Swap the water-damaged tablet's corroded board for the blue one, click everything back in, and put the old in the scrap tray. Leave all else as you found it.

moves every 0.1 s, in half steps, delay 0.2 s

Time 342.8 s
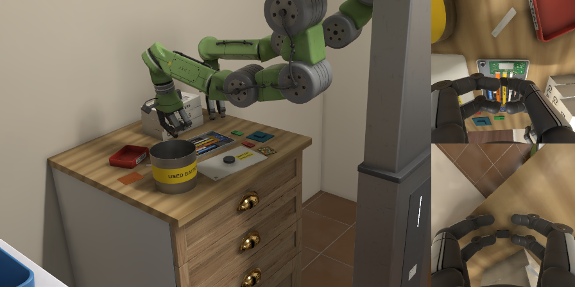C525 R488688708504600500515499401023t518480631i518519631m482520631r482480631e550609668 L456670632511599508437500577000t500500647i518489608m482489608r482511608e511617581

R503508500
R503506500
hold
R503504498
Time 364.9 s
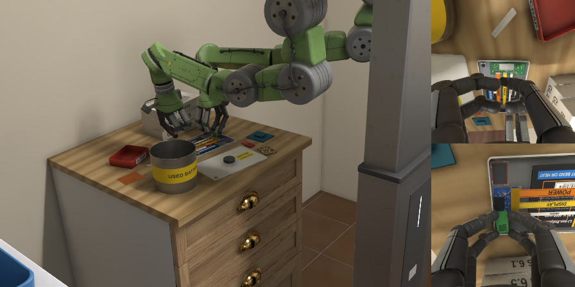C525 R485684668500600500422500437013t519486646i518515646m482518647r482484646e559613647 L456670632511599508437500577000t500500647i518489608m482489608r482511608e511617581

R506496501t500494502r500497501
R503490500498500501500t500493502i500505502r500497501
R494484492495498506500i500502501r500499501
R484482482491498512500t500499500i500499500r500501500
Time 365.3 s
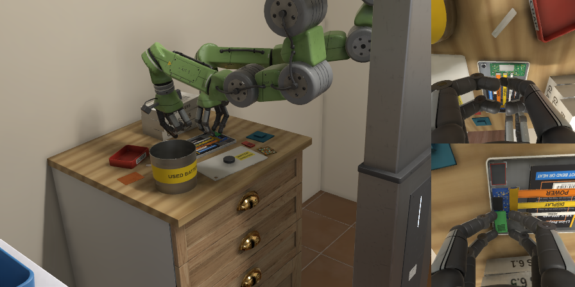C525 R485683668500600500422500437021t518481647i518518647m482517646r482481647e559612647 L456670632511599508437500577000t500500647i518489608m482489608r482511608e511617581

R486488485t500503499
Rt500504499
R502498499498500501500
Rr500501500
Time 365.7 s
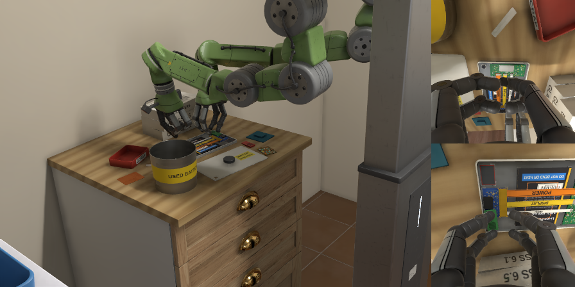C525 R482681665495600496423493436020t518482647i518517647m482517646r482482647e559612646 L456670632511599508437500578000t500500647i518489608m482489608r482511608e511617581

hold
hold
hold
hold
hold
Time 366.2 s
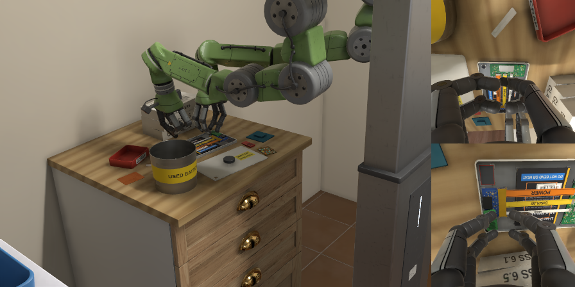C525 R482681666495600495423493436019t518482647i518517647m482517646r482483647e559612647 L456670632511599508437500577000t500500647i518489608m482489608r482511608e511617581

hold
R508502501501494502500
R510504503501490502500
R510506503
R504506502
R503508500
